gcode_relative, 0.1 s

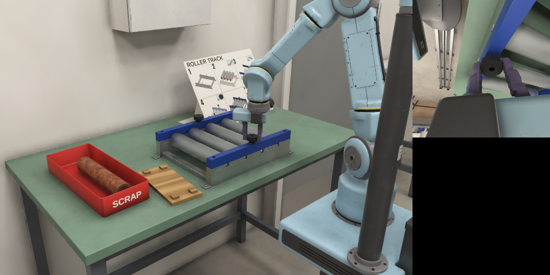R 392 84 112, 0 -2 -100, 84 55 -1, 34. Base. Camera -399 951 589, 71 -59 -38, -64 -77 -1

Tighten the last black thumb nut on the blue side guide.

G91 G1 X-0.5 Y2.9 Z0.5 A0.1 B-0.1 C-10.7 S0.1
